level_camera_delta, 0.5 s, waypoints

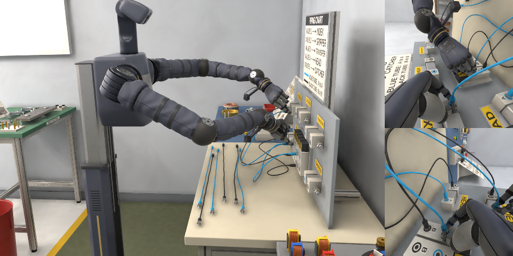R 395 480 1528, 77 64 -3, 4 -1 100, 0, tips 16 37 124, 16 57 126, 7 45 63, -10 43 56, -22 41 51. L 408 366 1625, 75 64 -14, 19 0 98, 0, tips 17 -36 124, 16 -57 125, 6 -45 63, -10 -42 56, -22 -42 51. Base. Camera 604, -1 26 97, 100 3 0

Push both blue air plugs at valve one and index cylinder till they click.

R486482495500505500505t500496500i499505500m500499500r500500500l501499501 L486481506500494500505t500504500i500496500m500501500r500500500l501500500 B500500500
